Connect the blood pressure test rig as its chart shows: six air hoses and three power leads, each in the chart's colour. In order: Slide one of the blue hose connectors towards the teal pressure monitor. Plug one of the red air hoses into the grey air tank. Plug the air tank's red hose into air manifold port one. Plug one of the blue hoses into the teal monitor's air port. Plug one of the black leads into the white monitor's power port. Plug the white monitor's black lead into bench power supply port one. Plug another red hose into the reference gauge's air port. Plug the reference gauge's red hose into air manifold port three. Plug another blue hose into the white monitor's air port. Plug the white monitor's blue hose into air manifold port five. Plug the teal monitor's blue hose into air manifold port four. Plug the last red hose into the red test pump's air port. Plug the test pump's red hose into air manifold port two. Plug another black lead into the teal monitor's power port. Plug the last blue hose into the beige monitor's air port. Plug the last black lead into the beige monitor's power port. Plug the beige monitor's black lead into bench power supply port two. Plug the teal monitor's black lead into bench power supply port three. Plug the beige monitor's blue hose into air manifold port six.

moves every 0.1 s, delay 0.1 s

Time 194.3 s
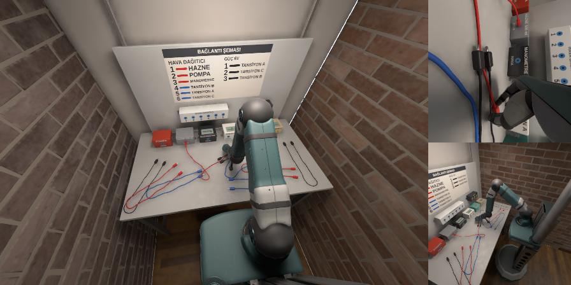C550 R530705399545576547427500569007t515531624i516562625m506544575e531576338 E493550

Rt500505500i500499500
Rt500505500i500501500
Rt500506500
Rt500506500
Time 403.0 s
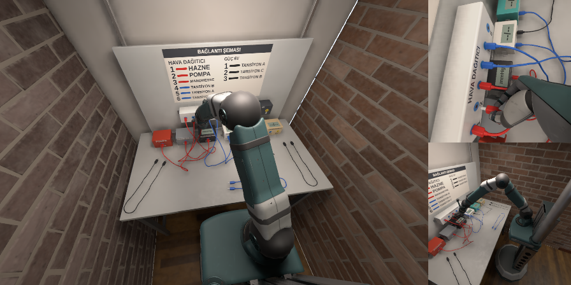C550 R469658420432543559555583503003t515533624i516556626m507545563e515560321 E493550

R499500505
R499499506t501512497i502487496
R499499506t501514496i503485495
R500500504t501516495i503483494
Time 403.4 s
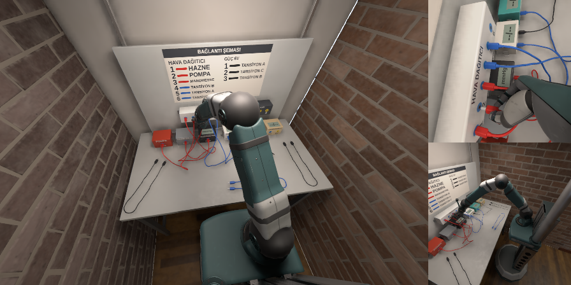C550 R468658423432543559555583503003t515533624i516556626m507545563e515561322 E493550

R500500503500500500500t501518494i503481492
R499501503t502520493i503479491
R498501503499500500500t502523492i504477490
R498500503498500499500
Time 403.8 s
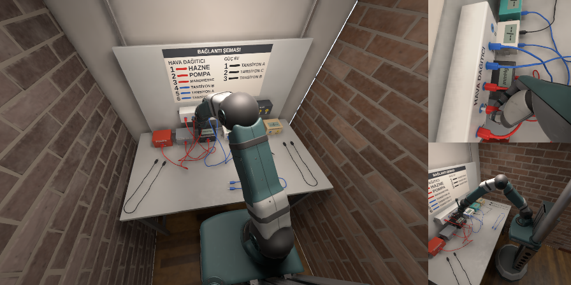C550 R468658424432544559556583502002t515533624i516556626m507545563e514562323 E493550

R498498503497501500500
R497497504499504503500
R496497505501507506500
R497498505501506505500
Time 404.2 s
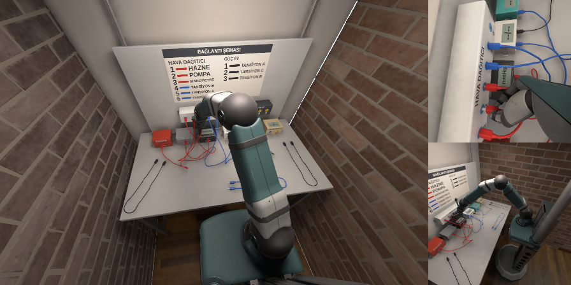C550 R468658425434543562553585497001t514534624i518557626m507545563e514563323 E493550

hold
hold
hold
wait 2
R496498504499503502500t505531486i505466482
